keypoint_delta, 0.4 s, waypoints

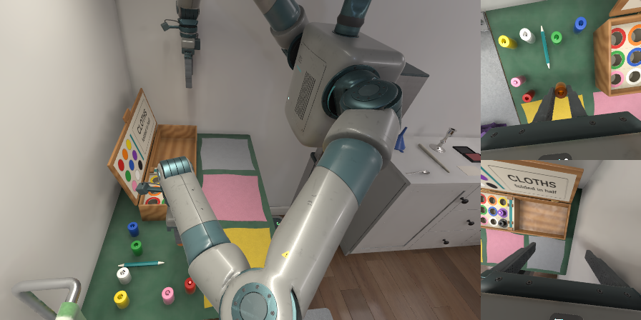R -171 419 1000, 0 100 0, -13 0 99, 128. L -105 654 396, 0 100 0, -13 0 99, 30. Camera 1546, 8 65 76, 99 -12 0

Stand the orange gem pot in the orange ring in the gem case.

R500500500500500500500500500 L464452553503499494501499506
